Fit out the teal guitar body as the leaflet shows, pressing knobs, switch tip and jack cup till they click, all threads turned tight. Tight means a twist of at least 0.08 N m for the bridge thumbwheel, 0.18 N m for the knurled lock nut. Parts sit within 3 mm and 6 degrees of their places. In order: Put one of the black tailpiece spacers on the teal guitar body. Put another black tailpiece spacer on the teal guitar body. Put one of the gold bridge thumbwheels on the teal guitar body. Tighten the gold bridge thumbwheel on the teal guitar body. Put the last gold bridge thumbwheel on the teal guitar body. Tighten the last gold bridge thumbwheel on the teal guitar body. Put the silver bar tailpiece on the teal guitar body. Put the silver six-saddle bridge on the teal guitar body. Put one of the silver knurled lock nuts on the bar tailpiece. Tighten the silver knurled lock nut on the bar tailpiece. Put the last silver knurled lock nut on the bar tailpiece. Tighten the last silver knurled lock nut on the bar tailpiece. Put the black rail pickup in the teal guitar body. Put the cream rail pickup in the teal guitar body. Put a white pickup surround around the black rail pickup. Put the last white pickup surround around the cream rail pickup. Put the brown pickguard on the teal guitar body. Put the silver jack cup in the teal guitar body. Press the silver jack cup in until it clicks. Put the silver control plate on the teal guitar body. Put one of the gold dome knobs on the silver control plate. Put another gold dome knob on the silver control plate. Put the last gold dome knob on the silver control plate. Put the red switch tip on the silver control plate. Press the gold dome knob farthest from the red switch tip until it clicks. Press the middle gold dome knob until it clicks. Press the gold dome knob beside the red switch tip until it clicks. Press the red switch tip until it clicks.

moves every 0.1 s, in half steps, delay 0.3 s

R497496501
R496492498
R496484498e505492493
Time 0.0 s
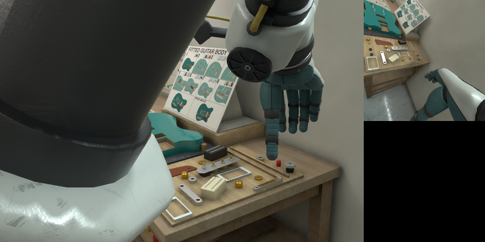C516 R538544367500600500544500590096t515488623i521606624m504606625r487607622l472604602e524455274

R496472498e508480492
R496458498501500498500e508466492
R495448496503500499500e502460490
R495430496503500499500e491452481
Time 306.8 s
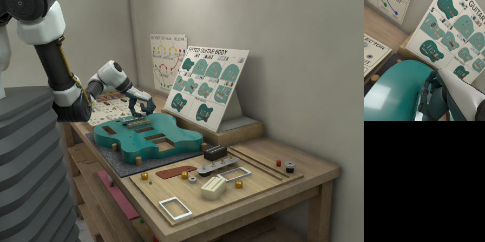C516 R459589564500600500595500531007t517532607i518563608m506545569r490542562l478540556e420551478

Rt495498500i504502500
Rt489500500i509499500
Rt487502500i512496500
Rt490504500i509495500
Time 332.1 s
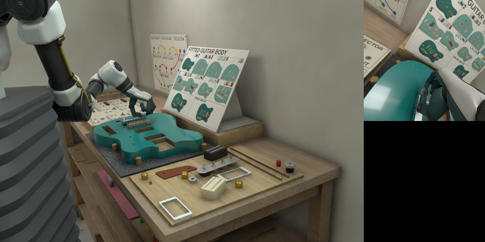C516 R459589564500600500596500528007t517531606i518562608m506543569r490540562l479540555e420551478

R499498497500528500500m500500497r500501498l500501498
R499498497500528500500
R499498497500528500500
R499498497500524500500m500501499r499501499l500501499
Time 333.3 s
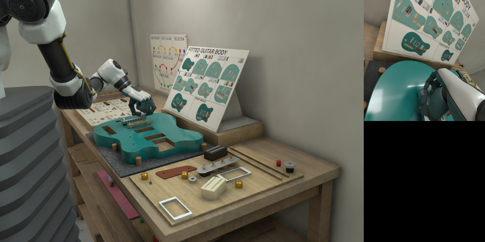C516 R459589564500600501599500485008t516531607i518562608m506545563r490542556l478541551e419545488

R499498497500510500500
R499498497499510502500
R499498497499510502500
R499498497500510500500
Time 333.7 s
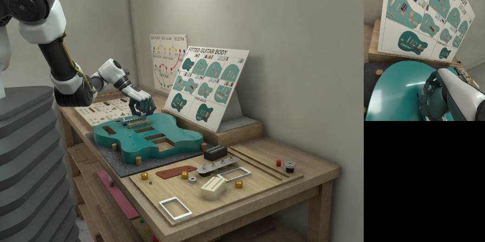C516 R459589564501600501597500478008t515531607i518563608m506545563r490542556l478541551e419543490

R497498497500512500500
R497498497500512500500
R499498497500510500500
R498498495500510500500
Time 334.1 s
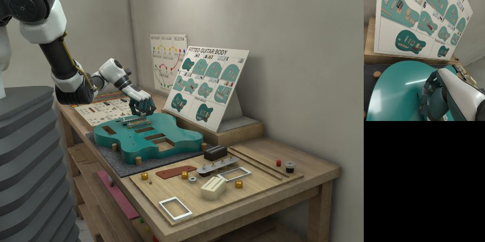C516 R459589564500600501596500472008t515531607i518563608m506545563r490542556l478541551e419542492

R498498495500512500500t508522487r500501499
R497500497500512500500
R499500497500512500500
R499498497500510500500
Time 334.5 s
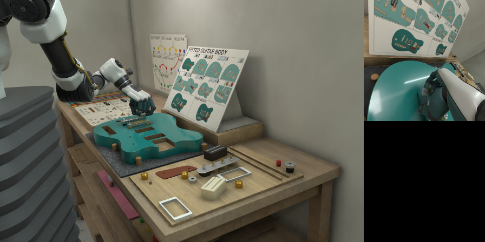C516 R459589564500600501594500465008t514531607i518563609m506545563r490542556l478541551e420540494

R499500497500510500500
R499500497500512500500
R498496499500500500500
R498496499500494500500
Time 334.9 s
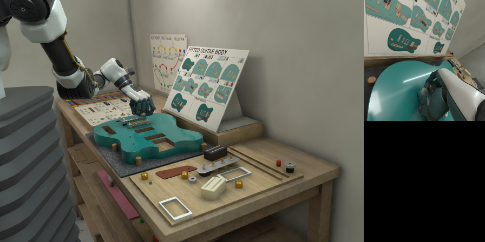C516 R459589564500600501591500459008t515531607i518563608m506545563r490543556l478541551e420538495

hold
hold
hold
Rt506518490i504481489
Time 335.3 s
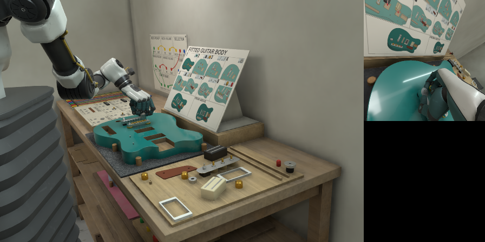C516 R459589564500600500592500460008t515531607i518563608m506545563r490543556l478541551e420539495

Rt502507497i501492497
Rt500499500i500501500
Rt500497500i500503500
Rt500495500i500505500
Rt501494500i499506499m500499504r500499502l500498502
Rt502497500i500503499m500498507r500498506l500498505
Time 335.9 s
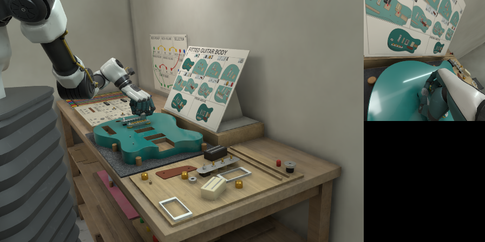C516 R459589564500600501592500460009t514530607i518563609m506545563r490543556l478541551e420539495

Ri500501499m500498508r500499505l501498505
Rt502501500m500500506r500499503l500500503
R499490497m500501504r500500502l500500502
R499482497r500500502l500500502
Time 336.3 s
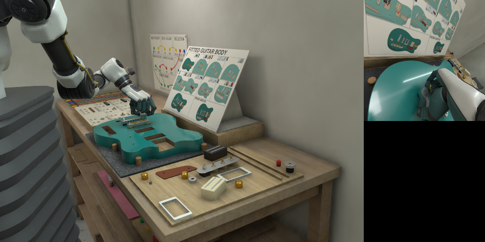C516 R459589565500600501591500459016t516524607i517569608m506543568r490541560l478539554e420539495

R499474497m500500502r500500502
R496472498r500500502l501500502
R496478498r500500502
Rl500500502
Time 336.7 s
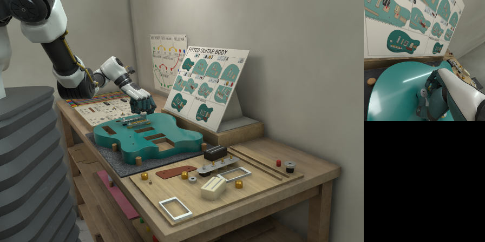C516 R459587564500600501591500459016t517525607i517568608m506544573r490541563l478539557e420539495

Rr500500502l500500501
Rr500499501
hold
B498502497
B494508485
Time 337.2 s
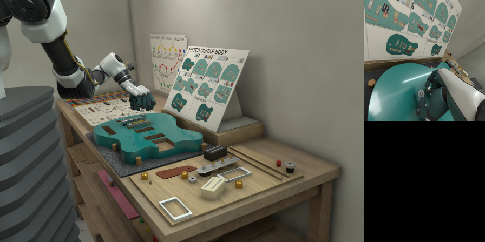C516 R459584564500600501591500459015t517525607i517568608m506543574r490540566l479539560e420539495

B487516468
B480525453
B475531442
B472535434
B473535434
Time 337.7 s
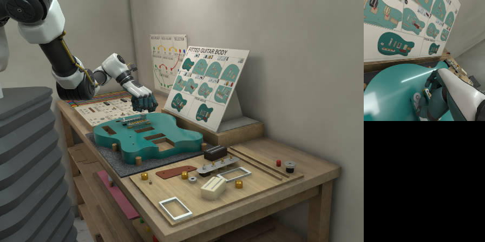C516 R463584556500600500589500454015t517525607i517568608m506543574r490540566l479539560e418539487

B475533439
B479526450
B485519463
B493510481
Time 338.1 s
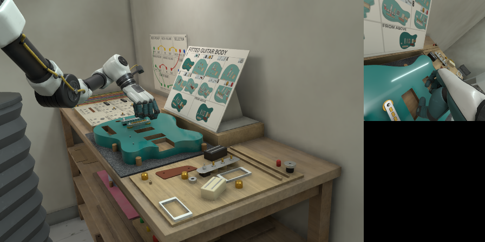C516 R466583526501600501578500438015t517525607i517568608m506543574r490540566l479539560e411538468

hold
hold
hold
hold
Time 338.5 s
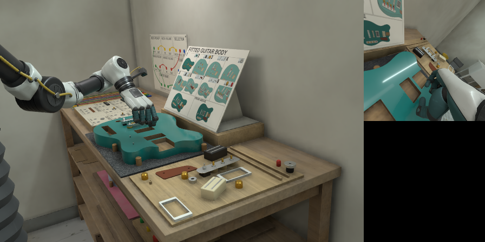C516 R467583512501600501572500431015t517525607i517568608m506543574r490540566l479539560e408538461

hold
hold
hold
hold
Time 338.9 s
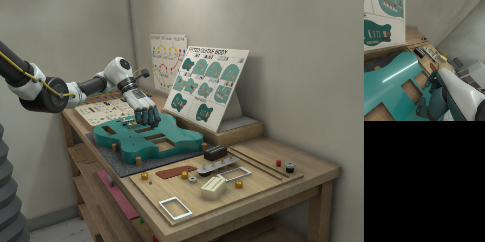C516 R468584513500600500572500431015t517525607i517568608m506543574r490540566l479539560e408539462

hold
R508490482500494500500
R518482460500488500500
R532484433500480500500
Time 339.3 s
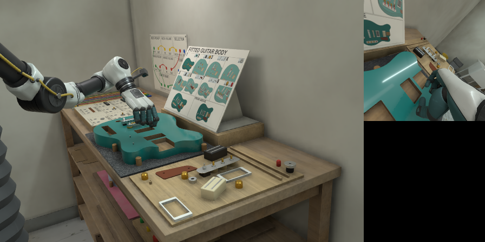C516 R467584513500600500572500431015t517525607i517568608m506543574r490540566l479539560e408538462

R542488414500474500500
R549492404500470500500
R550494402500468500500
R550500402498468499500
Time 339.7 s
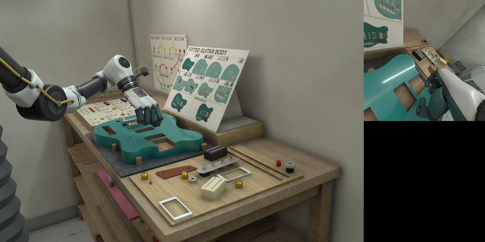C516 R472582506500600501578500437015t517525607i517568608m506543574r490540566l479539560e409544454

R551502400498468499500
R552506403501468498500
R549510404501468498500
R549518404500470500500
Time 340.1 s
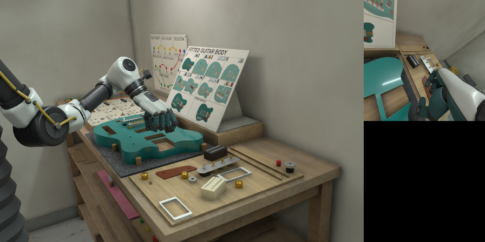C516 R483582486500600500590500456015t517525607i517568608m506543574r490540566l479539560e416553432

R547524407500470500500
R545538413500472500500
R537552425500476500500
R524558450500484500500
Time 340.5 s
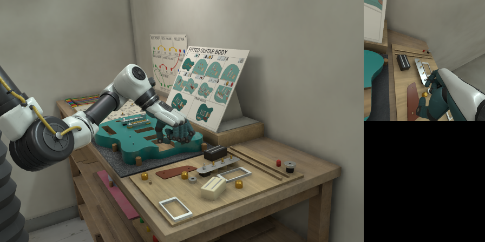C516 R494585465500600501598500478015t517525607i517568608m506543574r490540566l479539560e429552402

R511552474500492500500
R503532493
hold
hold
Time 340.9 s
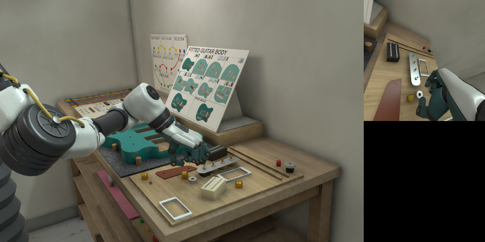C516 R503596449499600500600501496015t517525607i517568608m506543574r490540566l479539560e437542379

hold
hold
hold
hold
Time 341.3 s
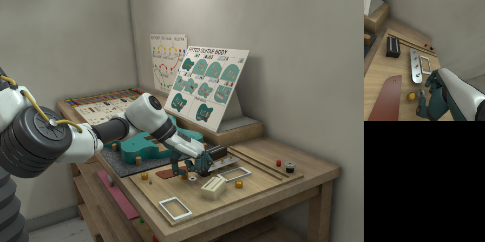C516 R503599449500600500600500496015t517525607i517568608m506543574r490540566l479539560e436542380

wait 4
R498498504
hold
R499498502
hold
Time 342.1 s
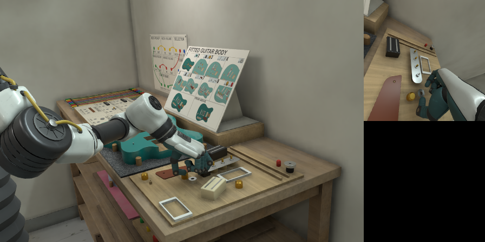C516 R503599449500600500600500496015t517525607i517568608m506543574r490540566l479539560e436542380

hold
R499508502498498499500
R501520503
R501524503
R499520502
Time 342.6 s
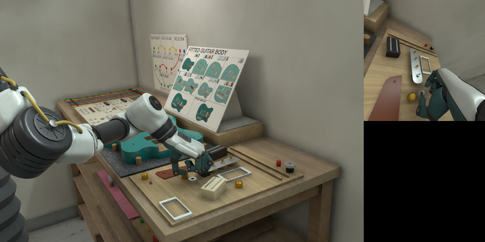C516 R503600449500600500600500497015t517525607i517568608m506543574r490540566l479539560e436543381

R497510501
hold
hold
hold
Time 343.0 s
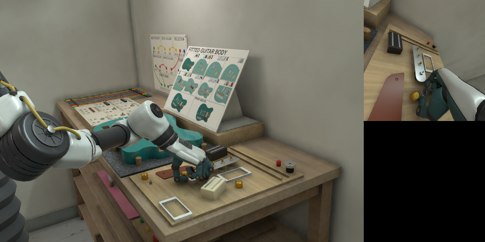C516 R503605449500600500600500497015t517525607i517568608m506543574r490540566l479539560e433545383

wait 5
R500498500t500505499i500495500
R500500500
Rt500504500i500495500
Rt500502500i500495500
Rt500498500i500499500
Rt500501499i500498499m500500498r500500498l500500498
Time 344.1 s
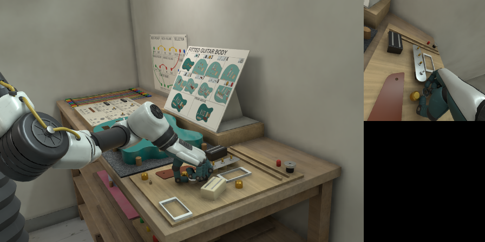C516 R504605449500600500600500497010t517529606i518565607m506543574r490540566l479539560e433545383

Rt500503498i500497498m500500497r500500497l501500497
Rm500500497
Rt501504499i501495499m500500497r500500497l501501497
Rt500503499m500500497r500500497
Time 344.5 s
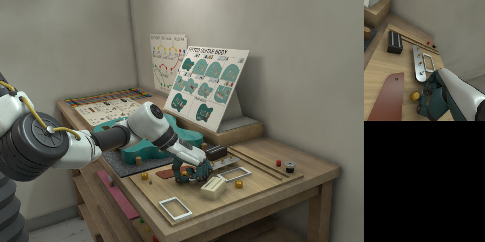C516 R504605449500600500600500497009t517529606i518563607m507544573r490540565l479539559e433545383

Rm500500497l500500498
R497496501t500504499m500500497r500500497l500500498
R497480503
R495458507500498500500m500500497r500501497l500501498
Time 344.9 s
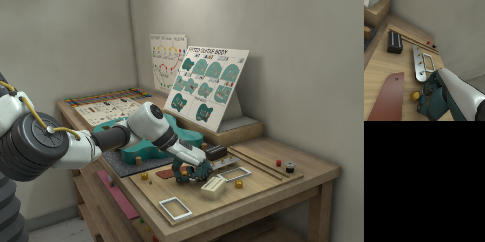C516 R504605449500600500600500497008t518530606i518563607m507544570r491540561l479540555e433545383

R486438527501488498500
R472430549500476500500m500500497l500501498
R461438564500466500500m500501498r499501499
R456452575500462500500
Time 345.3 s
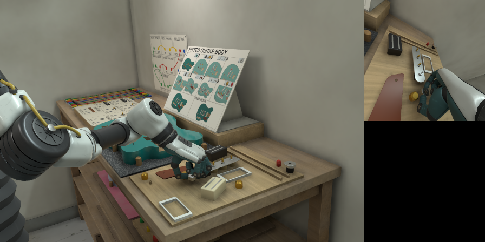C516 R503601449500600500600500498008t518530606i518563608m507544567r491540558l479540553e435544381

R455468578500462500500
R456474579500460500500m500501499r500501499l500501499
R455478578500460500500
R455482578500460500500
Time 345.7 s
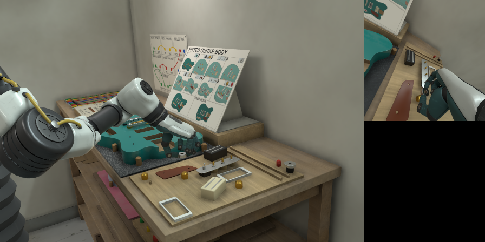C516 R496589461500600500598500519008t518530606i518563608m507544564r490541557l478541551e435544383

R455484577500462500500
R455486577500460500500
R454488574500460500500
R454490576502462501500
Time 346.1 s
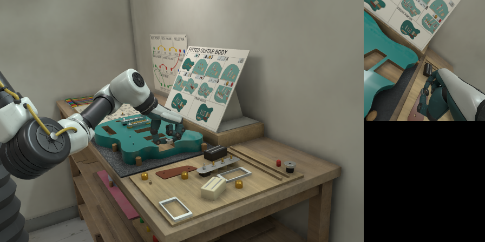C516 R486585479501600500587500549008t518530606i518563608m507545563r490542556l478542551e427553398

R455492577502462501500
R456492575500460500500
R454492576500460500500
R454492576500460500500
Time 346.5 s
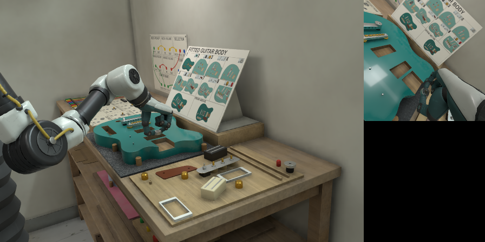C516 R478583493500600500572500569008t518530606i518563608m507545563r490542556l478542551e422555408

R454494574500462500500
R456496575500462500500
R455496577501462498500
R454496576503460499500
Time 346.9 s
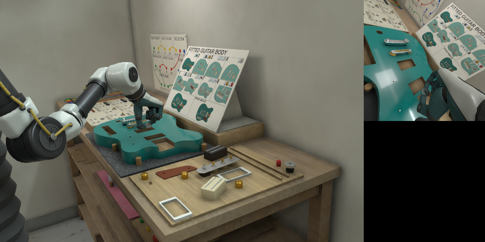C516 R467582511500600500546500589008t518530606i518563608m507545563r490542556l478542551e416555426

R454496574502460501500
R454496574500462500500
R454496576500462500500
R454498574500462500500
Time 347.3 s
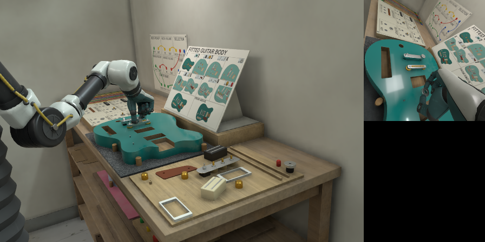C516 R459582525501600500523500597008t518530606i518563608m507545563r490542556l478542551e413553437

R455500572502460501500
R454502574502460501500
R461506564501466498500
R467506551501474498500
